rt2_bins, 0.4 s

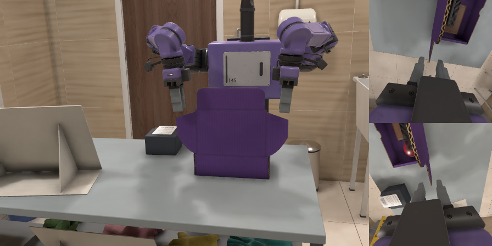R 644 -188 232, -1 9 -100, 100 -4 -2, 29. L 653 130 234, -1 -9 -100, -100 4 1, 30. Base. Camera 1769 61 493, -94 -20 -26, -19 98 -4

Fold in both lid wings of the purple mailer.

0 128 131 99 128 128 128 176 129 125 98 130 130 128 173 128 128 128
